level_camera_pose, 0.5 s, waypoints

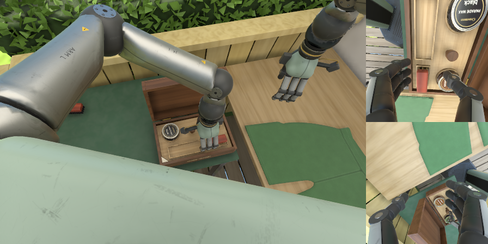R 341 497 380, 0 100 -1, -20 -1 -98, 78, tips 0 -49 145, 23 47 147, 0 47 147, -23 47 147. L 85 667 261, 1 100 0, -22 0 98, 67, tips 0 43 145, 23 -41 147, 0 -41 147, -23 -42 147. Base. Head 12 64. Camera 798, 0 90 44, 100 0 0
R585624345500600499480499402078t500500500i500500500m500500500r500500500 L521667315501600500478500598067t500500500i500500500m500500500r500500500 B500500500 E500500

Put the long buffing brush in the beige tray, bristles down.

L470667315501600500482500598068r500499500 E501500
